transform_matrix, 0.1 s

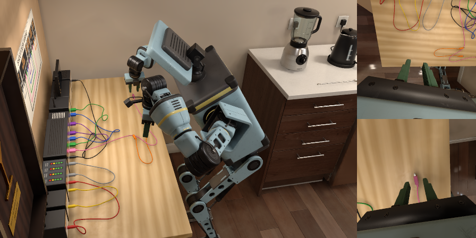R 375 -439 59, 4 -26 -97, -99 -10 -1, 34. L 410 287 320, 13 -3 -99, -22 -98 0, 31. Base. Camera 566 1364 1184, -20 -78 -59, -97 22 5
right matrix: 0.099 -0.994 0.036 0.375 -0.960 -0.105 -0.259 -0.439 0.261 -0.009 -0.965 0.059; gripper: 0.034
left matrix: 0.966 -0.219 0.134 0.410 -0.217 -0.976 -0.034 0.287 0.138 0.004 -0.990 0.320; gripper: 0.031
base: 0.000 0.000 0.000

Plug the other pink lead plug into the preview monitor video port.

right matrix: 0.101 -0.994 0.028 0.375 -0.961 -0.105 -0.257 -0.439 0.259 -0.001 -0.966 0.059; gripper: 0.022
left matrix: 0.966 -0.220 0.134 0.410 -0.217 -0.976 -0.033 0.287 0.138 0.003 -0.990 0.320
